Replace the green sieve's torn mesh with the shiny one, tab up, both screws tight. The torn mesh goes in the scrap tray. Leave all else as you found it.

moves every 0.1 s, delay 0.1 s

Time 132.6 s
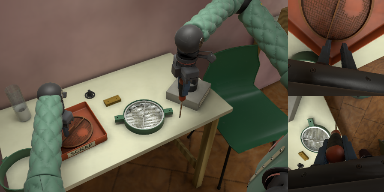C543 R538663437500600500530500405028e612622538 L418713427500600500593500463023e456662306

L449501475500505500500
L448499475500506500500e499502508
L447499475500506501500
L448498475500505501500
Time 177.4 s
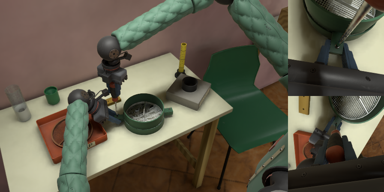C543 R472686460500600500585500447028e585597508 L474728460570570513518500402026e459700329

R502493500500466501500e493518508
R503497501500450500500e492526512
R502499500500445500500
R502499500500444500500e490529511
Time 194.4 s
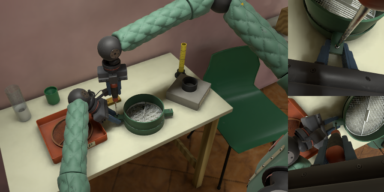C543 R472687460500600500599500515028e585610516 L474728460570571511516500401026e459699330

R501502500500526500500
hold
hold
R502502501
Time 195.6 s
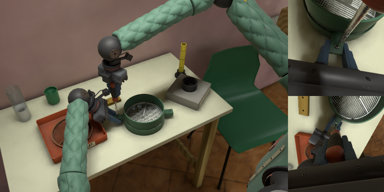C543 R472687460499600499582500442028e586602512 L474728460570571511515500401026e459699331

hold
R501502500501502500500
R502502500501497500500e492507498
R502501501500494500500e492508499
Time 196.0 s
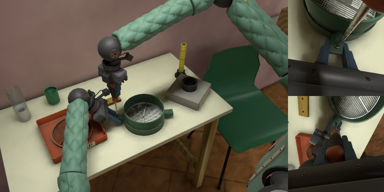C543 R472687460499600500581500442028e585602512 L474728460570571511515500401026e459699330

R502500501500492500500
hold
R501500501501498500500
hold
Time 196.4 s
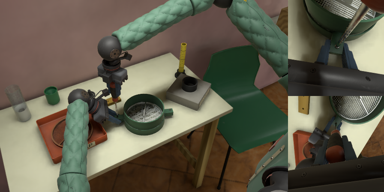C543 R472687460500600499585500448028e585602512 L475728460570571512517500401026e459699330

hold
R502497501
R502494501501496500500
R502493501501479500500
R502495500501460500500e492520507
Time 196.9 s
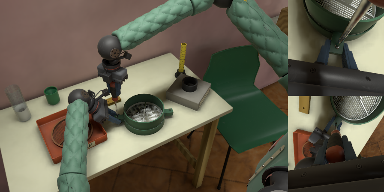C543 R472686460500600500588500452028e586603513 L475728460570571512517500401026e459699330

R502498500500449500500e492525509
R501498500499447500500
R501499500499447500500e492525508
R502499500500447500500
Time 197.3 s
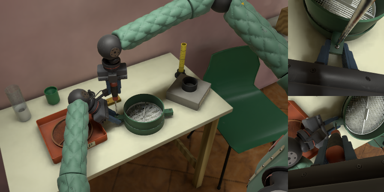C543 R472685460500600500598500520028e585609516 L475728460570571512517500401026e459700330

R502498500500446500500
R502499500500447500500e492524506
R502499501500447500500
R502498500500447500500e492520503
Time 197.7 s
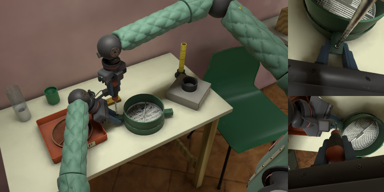C543 R473685460500600500557500582028e584617520 L475728460570571512517500401026e459699330

R502498500500447500500
R502498500500447500500e493520503
R502499500500446500500
R501498500500447500500e493519502
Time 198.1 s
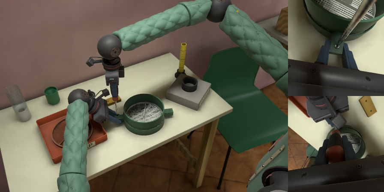C543 R473685460501600500486500599028e583623522 L475728460570571512517500401026e459700330

R501499500500446500500
R501498501500448500500e493517501
R502499501500447500500
R502498500500446500500e493516500 L502498501
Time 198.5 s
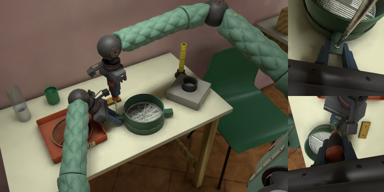C543 R473685460501600500422501563028e582629524 L475728460570571512517500401026e459699330

R502499500500446500500
R501498500500451500500e493514499
R501498501500468500500
R501498500500487500500
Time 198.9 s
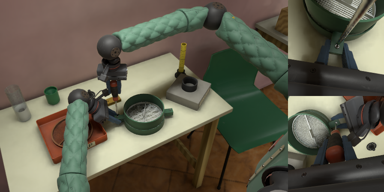C543 R473685460501600501400501496028e582633525 L475728460570571512517500401026e459699329

hold
hold
R501503500
R501506500500502501500
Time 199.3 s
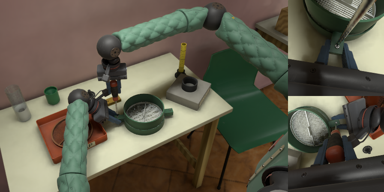C543 R473685460501600501400501491028e581634524 L475728460570571512517500401026e459699329

R501506500500517501500e496505498
R502503500500534500500e497499497
R502503500500543500500
R502503500500545500500e496498496
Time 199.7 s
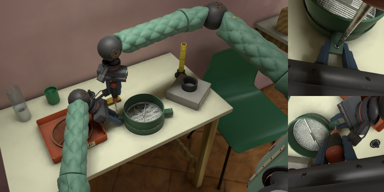C543 R473686460500600500402500521028e582633524 L475728460570571512517500401026e459700329

R501503500499545500500
R501503500500545500500e496497496
R501502500500545500500
R502502500499547500500e497495496
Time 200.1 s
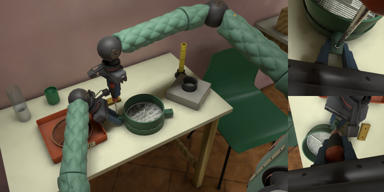C543 R473687460501600500435500576028e582629523 L475728460570571511515500401026e459699330

R501502500499534500500
hold
R501502499500510500500
R502502500
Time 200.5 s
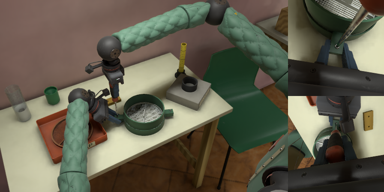C543 R472687460501600500454500589028e582627523 L475728460570571511515500401026e459699330

hold
R502502500499509500500
R502502500499520500500
R501502500499531500500
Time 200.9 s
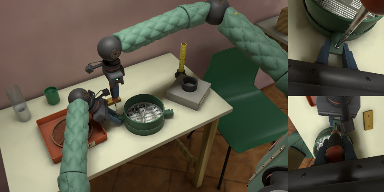C543 R473687460500600500457500590028e582627523 L475728460570571510515500401026e459699330

R501502500499528500500
hold
hold
hold
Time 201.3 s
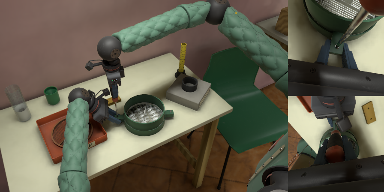C543 R473687460500600500475500597028e582626523 L475728460570571509513500401026e459699331

R502502500500502500500e495505498
R502501500500495500500e496506499
R502501500499491500500e495508499
R501499501500489500500
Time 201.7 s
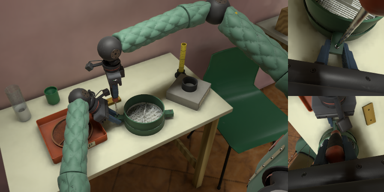C543 R473687460500600500470500595028e583626523 L475728460570571511515500401026e459699330

R501493501500490500500
R501483501500490500500
R503468501500476501500
R507458501500460501500e500496499
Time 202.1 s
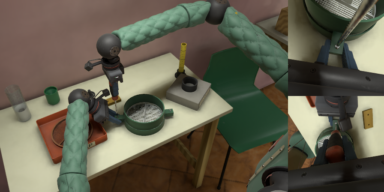C543 R472683460501600500455501590028e583626523 L475728460570571511516500401026e459700330

R519460504500450500500e508499506
R532469507500448500500e516503513
R543484509500448500500e523512521
R547493510500447500500e527516524
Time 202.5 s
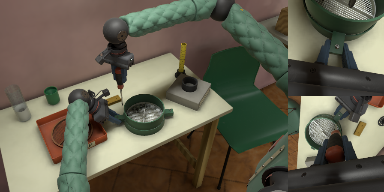C543 R484669462500600500405500531028e591624528 L475728460570571512516500401026e459700330

R549499510500446499500e528518524
R549499510500447499500e528520523
R549499509500448500500e529521522
R549499510500447500500e530521521
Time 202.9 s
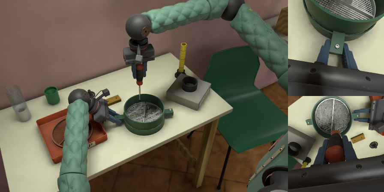C543 R501668465500600500406500466028e602629536 L475728460570571512517500401026e459700330

R549499510500447499500e531521520
R549499510500446499500e532521519
R548505510500447499500e532524518
R544510509500448500500e532526517
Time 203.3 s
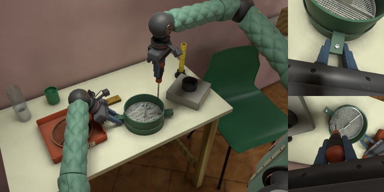C543 R520669469500600501455500411028e616636544 L475728460570571512517500401026e459700329

R533523506500448500500e522531513
R519531503500454499500e511531509
R508529501500467499500e504526506
R503519500500482500500
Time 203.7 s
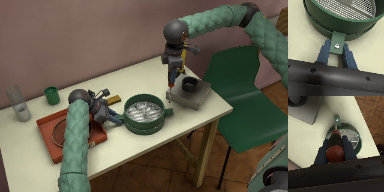C543 R532679471500600501521501402028e627646549 L475728460570571512517500401026e459700329

R501508499500493500500
hold
hold
hold
hold
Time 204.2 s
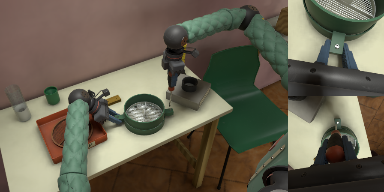C543 R532683472500600500530500405028e628649550 L475728460570571512517500401026e459700329

hold
R500498499
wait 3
L501498501500499500500
L501498501500500500500
hold
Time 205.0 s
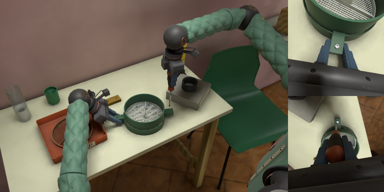C543 R532682471500600500530500405028e627649550 L475728460570571512517500401026e459700330

L501498500
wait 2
R502502496
R503506494
R503509495
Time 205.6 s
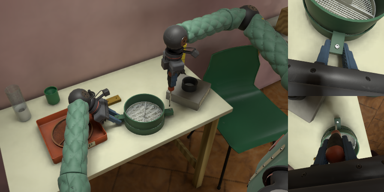C543 R532683471500600500530500405028e627650550 L475728460570571512517500401026e459700330

R502508497
R501505499
hold
hold
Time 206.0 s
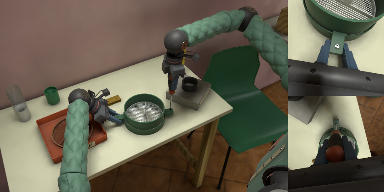C543 R532686470500600501531501405028e626651550 L475728460570571512517500401026e459700330

R500501500500521501500
R500501500500543501500e501496500
R501501500500554501500
R501501499500555501500
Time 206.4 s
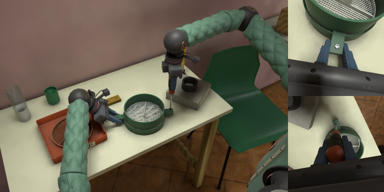C543 R532686470501600500503500400028e627650550 L475728460570571512517500401026e459700330

R501501499500555501500e500495499
R500501499500555500500
R501501499500554500500e500494499
R501501499500556501500
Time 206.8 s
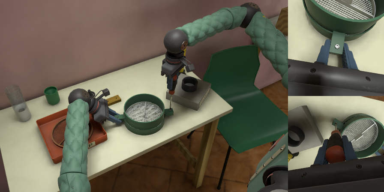C543 R532686470501600500433501426028e628646550 L475728460570571512516500401026e459700330

R501501500500556501500e502492499
R501501500500556500500
R501501499500556500500
R501501499500556500500e500494499
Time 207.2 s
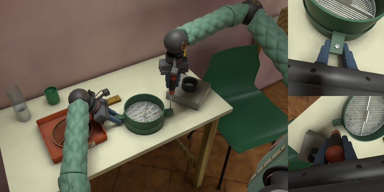C543 R533686470501600500400501494028e629641549 L475728460570571512516500401026e459700330

R501501499500555500500
R501501499500555500500e500491498
R501501499500555500500
R501501499500555500500
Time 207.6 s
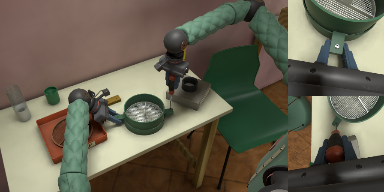C543 R533686470501600500425500566028e630637549 L475728460570571512516500401026e459700330

R501501499500556500500e499493498
R501501498500555500500
R501501498500556501500e500491498
R501501499500555501500
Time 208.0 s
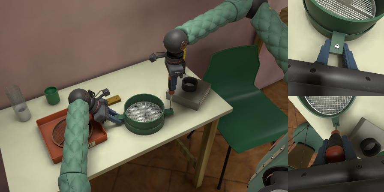C543 R533686470501600500503500600028e631631547 L475728460570571512516500401026e459700330

R501501499499554500500e500492498
R500501499499556500500
R500501499499555500500e499491497
R501501499500556501500
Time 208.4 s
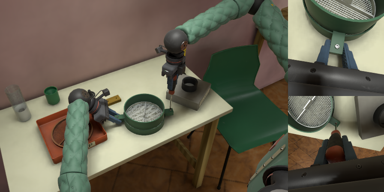C543 R533686470500600500564500577028e632627546 L475728460570571512516500401026e459700330

R501501499500556501500e500490496
R500501499500555501500
R500501499499555500500e498490496
R500501499499553501500
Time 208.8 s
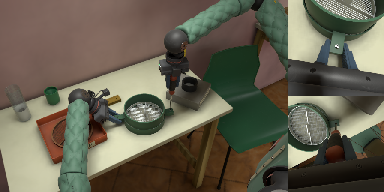C543 R533686470500600500599500511028e633621545 L475728460570571512516500401026e459700330

R501501499499535501500
hold
hold
hold
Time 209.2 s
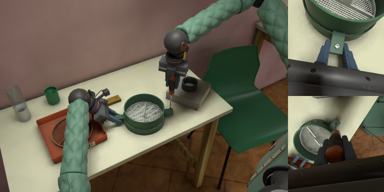C543 R532686470500600500592500462028e634618543 L475728460570571512516500401026e459700330

R500497499
R500494499500497501500
R501493499500478501500
R501495499500457501500e496514504
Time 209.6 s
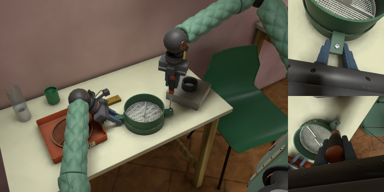C543 R532685470500600500594500466028e634617543 L475728460570571512516500401026e459700330

R502498500499446500500e494517504
R501499500500444500500
R501499499500444500500
R501499499500444500500e492517504
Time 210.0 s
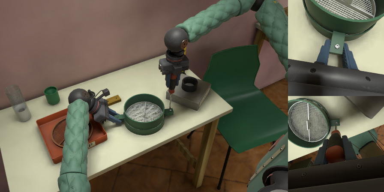C543 R532685470499600500592501539028e634623545 L475728460570571512516500401026e459700330

R501499499500443500500
R502498499500443500500
R502499499500443500500e493517503
R501499500500443500500
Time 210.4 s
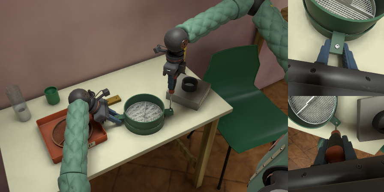C543 R533685470500600499536501593028e632629547 L475728460570571512516500401026e459700330

R501498500501443500500e492515502
R501499500500443500500
R501498499500443500500e493515502
R501499499500442500500
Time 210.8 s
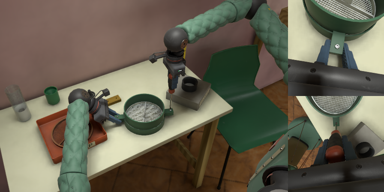C543 R533685470501600499457501590028e631634548 L475728460570571512516500401026e459700330

R501498499500442501500e494513501
R501499500500442500500
R501498500500444500500
R501499500500444500500e493515501
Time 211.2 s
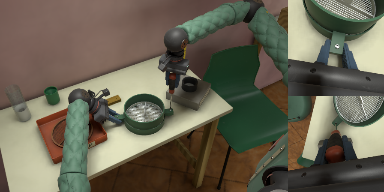C543 R533684470501600500405501530028e630639549 L475728460570571512516500401026e459700330

R501499500500443500500
R501498499500443501500e494512500
R501499499500444500500
R501499499500444500500e495513501
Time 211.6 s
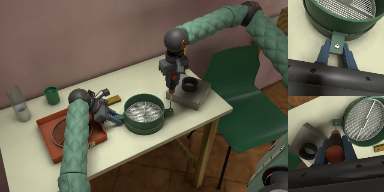C543 R533685470500600500412500453028e629644550 L475728460570571512516500401026e459700330

R500499499500442500500
R500498499500446501500
R501498500500465500500
R501498500500485500500
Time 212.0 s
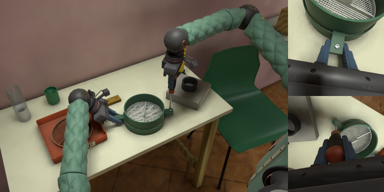C543 R532685470500600501472501404028e627649550 L475728460570571512516500401026e459700330

R501499499e498502500
Re499499500
hold
hold
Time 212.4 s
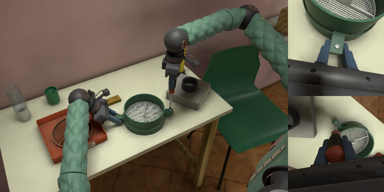C543 R532685470500600500475500403028e627648550 L475728460570571512516500401026e459700330

R502503500
R502506500500504500500
R502505500500522500500
R501501499500543500500
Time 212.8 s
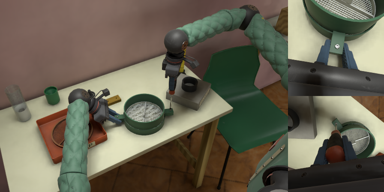C543 R533686470500600500470500405028e628649550 L475728460570571512516500401026e459700330

R501501499500555500500e499495499
R501501499500557500500
R501501499500558500500e500493499
R501501499500558500500
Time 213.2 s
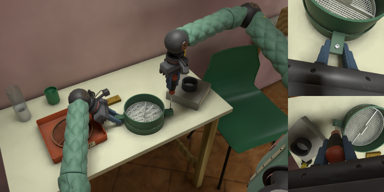C543 R533686470500600501413500450028e628646550 L475728460570571512516500401026e459700330

R501501499500558500500e500493499
R501501499500557500500
R501501499500558500500e500492499
R501501499499558500500
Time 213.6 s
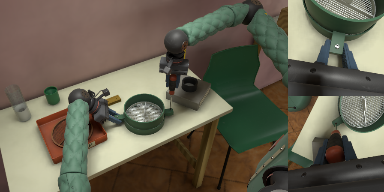C543 R533686470500600501407500538028e630641549 L475728460570571512516500401026e459700330

R501501499499559500500e500492498
R501501499500558500500
R501501499500557500500e500491498
R501501499499556500500
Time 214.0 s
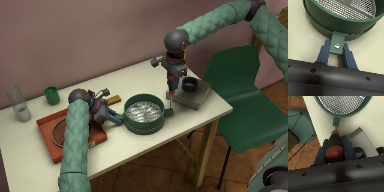C543 R533686470500600500455500589028e631637549 L475728460570571512516500401026e459700330

R501501499499558500500
R501501499500558500500e499492498
R501501499500559500500
R501501499500557500500e499490497
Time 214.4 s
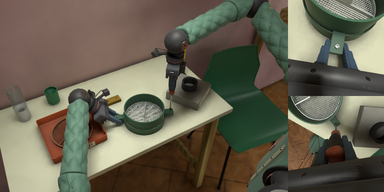C543 R533686470500600500533500594028e632632548 L475728460570571512516500401026e459700330

R501501499500557500500
R500501499500558500500e498489496
R500501499500559500500
R500501499500559500500e499489497
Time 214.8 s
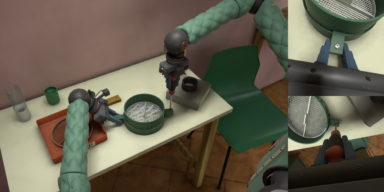C543 R533686470500600500591500541028e633627546 L475728460570571512516500401026e459700330

R501501499500558501500
R501501499500553501500e499489496
R501501500500534501500
R501501500500514500500
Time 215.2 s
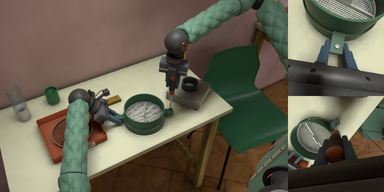C543 R533686470500600501593500464028e634620544 L475728460570571512516500401026e459700330

hold
hold
R501497499
R501494499500497500500
R501493499500478500500
